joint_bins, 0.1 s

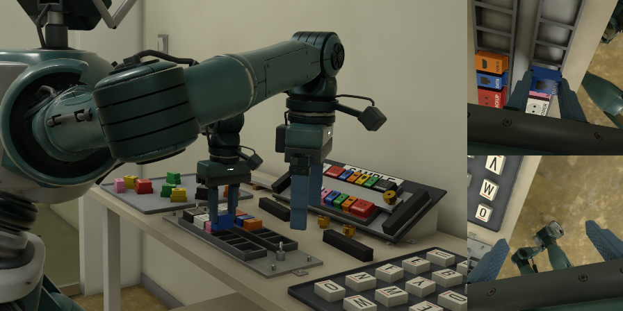R joints 127 75 -112 116 -75 99 72, 370 -345 212, 0 0 -100, -52 -86 0, 110. L joints 72 35 -79 120 -102 99 13, 357 98 66, -1 1 -100, -94 -34 0, 36. Torso joints 319. Base. Camera 79 -1062 435, 24 95 -19, 97 -24 3

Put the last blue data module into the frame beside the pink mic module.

128 128 128 128 128 128 128 255 126 128 126 127 125 126 127 60 128 128 128 128
